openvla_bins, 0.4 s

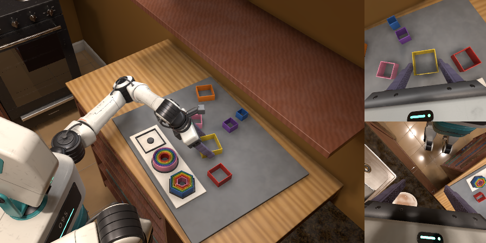R -90 330 692, 1 66 75, 21 -74 64, 128. L 85 84 1218, 50 45 74, 30 72 -63, 85. Base. Camera 1911, 0 -66 -75

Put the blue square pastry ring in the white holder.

128 128 128 128 128 128 255 131 110 114 128 126 126 89 128 128 128
